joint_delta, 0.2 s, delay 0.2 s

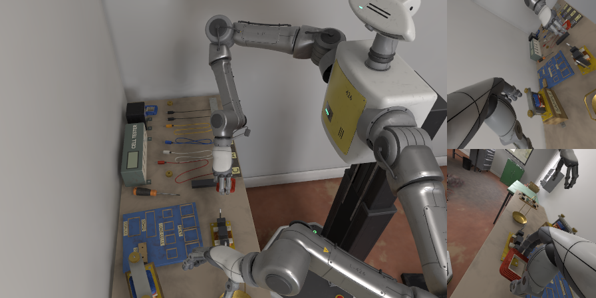R joints 83 47 -115 123 28 -22 54, 477 -6 155, 0 1 -100, 22 98 1, 58, tips 12 13 134, 26 87 135, 7 87 135, -11 47 60. L joints 6 77 1 125 75 -53 -31, 578 433 342, 47 18 -87, -50 86 -9, 104, tips 9 10 133, 25 -112 135, 6 -113 135, -11 -113 131. Torso joints 915. Base. Camera 592 756 1109, -10 -70 -71, -99 14 0

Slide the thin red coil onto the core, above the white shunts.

R425459603520453294656485t501521497i499491499m499489498r500499500 L499500500500500500500500t500500500i500500500m500500500r500500500 B500500500
